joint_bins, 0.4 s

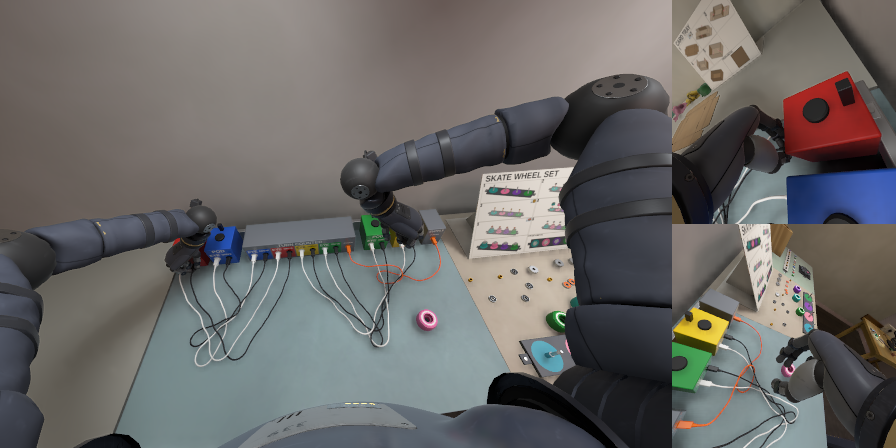R joints 107 28 -119 111 -85 103 2, 437 -199 234, 6 -2 -100, -23 -97 0, 25, tips 15 27 125, 24 67 125, 6 67 125, -10 41 66, -22 40 59. L joints 79 39 -118 72 -110 86 -31, 535 402 47, 1 1 -100, 30 -95 -1, 5, tips 11 -37 124, 24 -56 126, 6 -59 126, -10 -43 56, -22 -42 51. Torso joints 773. Base. Head -7 50. Camera 123 -9 681, 64 -8 -76, -12 -99 0

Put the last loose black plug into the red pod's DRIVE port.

128 128 128 128 128 128 128 67 128 128 128 128 128 128 128 128 128 128 128 128 128 128 128 125 119 132 109 136 131 128 0 128 128 128 128 128 128 128 128 128 128 128 128 128 128 128 128 128 128 128 128 128
